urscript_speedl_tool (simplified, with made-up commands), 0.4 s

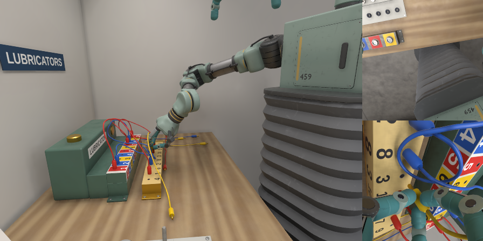R -126 286 806, -63 74 23, -73 -66 17, 11, tips 0 -18 146, 10 -1 141, -13 2 144. L 120 -134 488, 0 100 0, -40 0 92, 142, tips 0 82 147, 71 -41 147, -71 -41 147. Base. Camera 384, -1 23 97, 100 3 0

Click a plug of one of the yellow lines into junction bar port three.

right: speedl(in_tool([0.004, -0.023, 0.021, 0.01, 0.02, 0.01]), a=5)
right: rq_move(255)
right: set_thumb([0.000, 0.000, 0.000])
right: set_index([0.000, 0.000, 0.000])
right: set_middle([0.000, 0.000, 0.000])
left: speedl(in_tool([0.000, 0.000, 0.000, 0.00, 0.00, 0.00]), a=5)
left: rq_move(0)
left: set_thumb([0.000, 0.000, 0.000])
left: set_index([0.000, 0.000, 0.000])
left: set_middle([0.000, 0.000, 0.000])
set_base([0.000, 0.000, 0.000])
